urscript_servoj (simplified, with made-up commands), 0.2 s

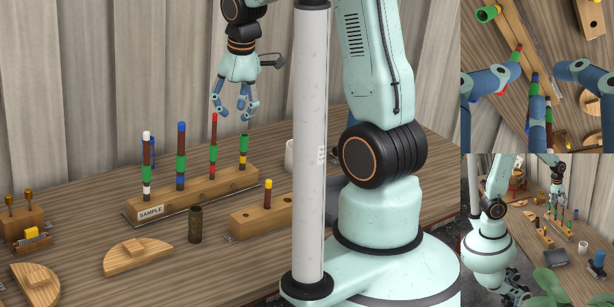R joints -3 8 118 -3 44 -121, 399 12 259, 4 -3 -100, -58 81 -4, 36, tips 0 -26 147, 22 13 146, -22 13 146. Torso joints 270. Base. Camera -810 903 1046, 69 -51 -51, -56 -83 5
servoj([-0.0462, 0.1455, 2.0521, -0.0497, 0.7680, -2.1147])
rq_move(191)
set_thumb([0.000, -0.026, 0.147])
set_index([0.022, 0.013, 0.146])
set_middle([-0.022, 0.013, 0.146])
set_torso([0.270])
set_base([0.000, 0.000, 0.0000])

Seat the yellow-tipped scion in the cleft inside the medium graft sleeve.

servoj([-0.0181, 0.0728, 2.1704, -0.0300, 0.7316, -1.9022])
rq_move(190)
set_thumb([0.000, -0.026, 0.146])
set_index([0.022, 0.012, 0.146])
set_middle([-0.023, 0.013, 0.147])
